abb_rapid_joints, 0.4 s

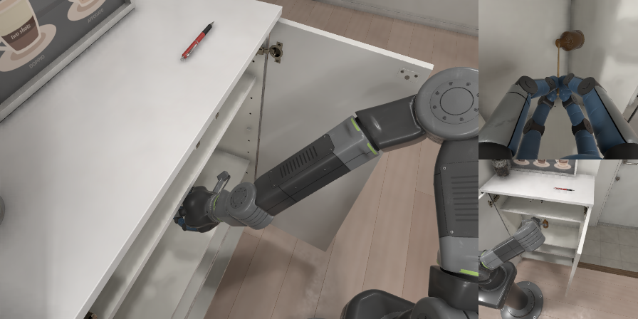R joints -106 -56 -118 126 31 -29 146, 571 -114 794, 76 0 -65, -45 71 -54, 0, tips 0 -8 146, 7 0 146, 0 7 147, -7 0 147. Camera 286 186 1521, 22 -56 -80, -92 -39 1
MoveAbsJ [-106.3,-56.1,-117.7,125.9,30.6,-28.6,146.4], vmax, fine, tool0;
g_MoveTo 0.0;
Set_thumb [0.0,-7.5,146.3];
Set_index [7.1,0.1,146.3];
Set_middle [0.3,6.6,146.9];
Set_ring [-6.9,-0.4,146.9];

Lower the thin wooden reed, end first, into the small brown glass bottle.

MoveAbsJ [-110.4,-59.7,-120.0,122.0,29.5,-29.9,145.8], vmax, fine, tool0;
Set_thumb [0.0,3.0,140.4];
Set_index [-7.9,-0.3,137.3];
Set_middle [0.1,-8.3,138.4];
Set_ring [8.8,0.0,137.0];
